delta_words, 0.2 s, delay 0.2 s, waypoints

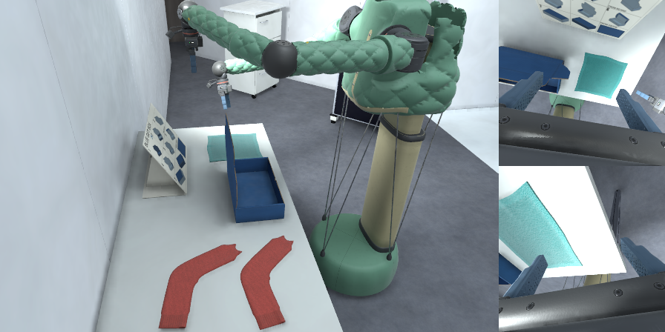R -125 886 1980, 18 92 -34, 11 32 94, 110. L -233 508 1553, 0 100 0, -15 0 99, 110. Base. Camera 1013, 0 55 84, 100 0 0

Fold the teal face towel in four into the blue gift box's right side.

R left 18 down 24 near 85 tipaway 2 ccw 2 tipleft 1 L right 1 away 1 tipaway 0 B500500500
